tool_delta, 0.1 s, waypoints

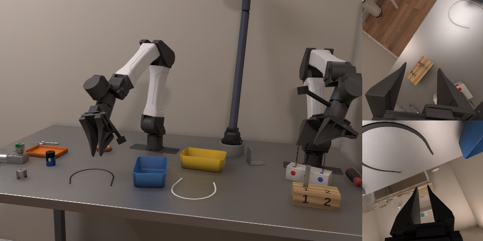R -244 345 1009, -9 58 -81, 96 -18 -23, 23. L 361 264 926, -43 81 -40, -25 32 91, 75. Camera 434, 1 23 97, 100 -3 0

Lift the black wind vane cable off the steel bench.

R489465539503519484500 L564532514501501533485
